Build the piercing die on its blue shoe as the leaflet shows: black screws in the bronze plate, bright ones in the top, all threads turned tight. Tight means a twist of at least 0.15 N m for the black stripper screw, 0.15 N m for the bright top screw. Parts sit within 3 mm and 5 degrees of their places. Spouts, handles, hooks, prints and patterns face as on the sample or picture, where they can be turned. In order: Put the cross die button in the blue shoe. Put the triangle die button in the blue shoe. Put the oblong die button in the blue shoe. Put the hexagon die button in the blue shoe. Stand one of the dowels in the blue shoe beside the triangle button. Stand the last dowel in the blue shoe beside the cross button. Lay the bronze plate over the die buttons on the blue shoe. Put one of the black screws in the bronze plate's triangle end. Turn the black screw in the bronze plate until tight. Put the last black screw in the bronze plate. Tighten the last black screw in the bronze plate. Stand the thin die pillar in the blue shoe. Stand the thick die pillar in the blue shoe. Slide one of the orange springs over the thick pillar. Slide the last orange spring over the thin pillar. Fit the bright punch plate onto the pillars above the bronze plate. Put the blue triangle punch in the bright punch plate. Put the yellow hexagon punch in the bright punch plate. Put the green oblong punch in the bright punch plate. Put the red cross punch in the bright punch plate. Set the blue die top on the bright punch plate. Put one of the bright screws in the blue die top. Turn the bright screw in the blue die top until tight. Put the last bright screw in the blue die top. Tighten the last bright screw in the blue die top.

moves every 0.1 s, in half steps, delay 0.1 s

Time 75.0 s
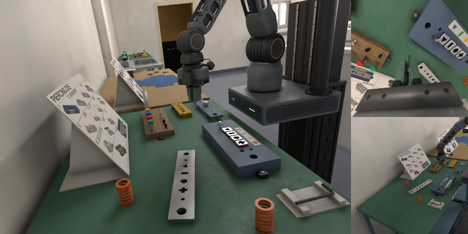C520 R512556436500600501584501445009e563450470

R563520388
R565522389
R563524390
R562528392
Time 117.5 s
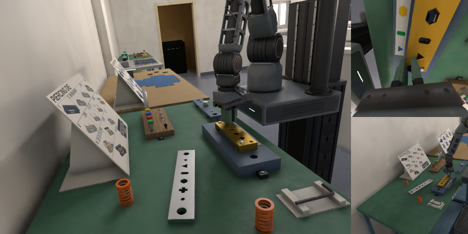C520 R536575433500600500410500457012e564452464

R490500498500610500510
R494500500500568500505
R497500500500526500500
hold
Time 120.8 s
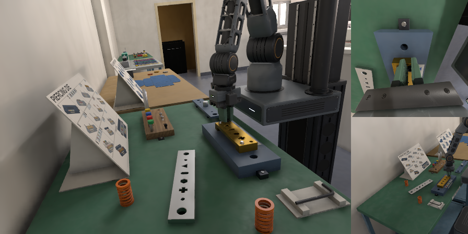C520 R534575437500600500596500528012e563451466

R509500497500618500500
R509500494500618500500
R507500493500618500500
R506500492500620500500
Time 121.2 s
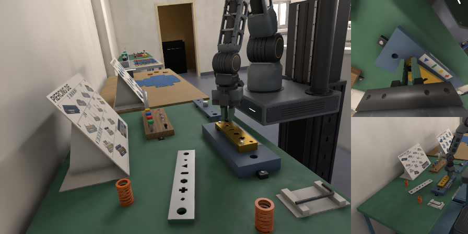C520 R537575437500600501583500444012e564451466

R504500490500618500500
R502500490500618500500
R499500490500618500500
R497500489500618500500
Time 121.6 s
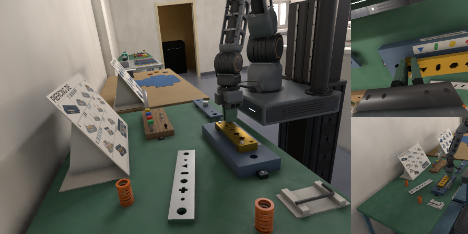C520 R538575435500600500498500400012e564451464

R496500490500620500500
R494500491501620501500
R492500494501618501500
R490500496500618500500
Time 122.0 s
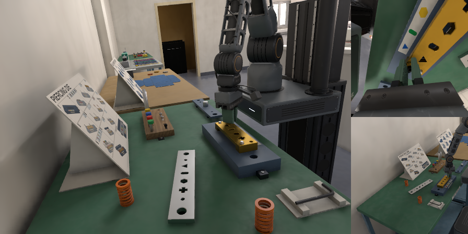C520 R537575433500600501429501430012e564452464

R489500497499618501500
R490500498499610501500
R494500500500568500500
R497500500500524500500
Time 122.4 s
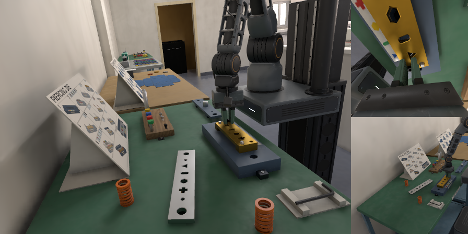C520 R535575432500600500400500509012e563452463

hold
hold
R500500500500500500510
R500500500500500500505
hold
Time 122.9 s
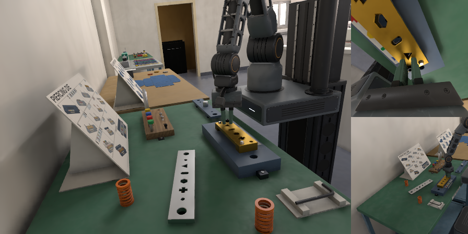C520 R535575432500600500402500519012e563452463

hold
hold
hold
R500500500500492500500
R504500501500452500500
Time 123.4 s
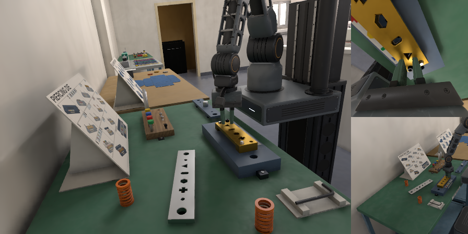C520 R535575432500600500402500519017e563452463

R507500501500406500500
R510498502500386500500
R508498503500384500500
R508500506500382500500
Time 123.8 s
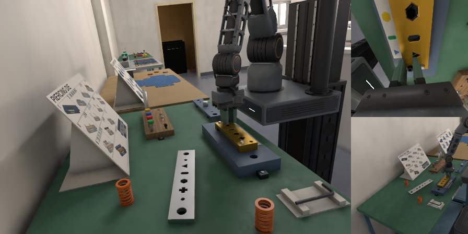C520 R536575432500600500407500463017e564452463

R507500507500382500500
R504500510500382500500
R503500511500382500500
R501500510500380500500
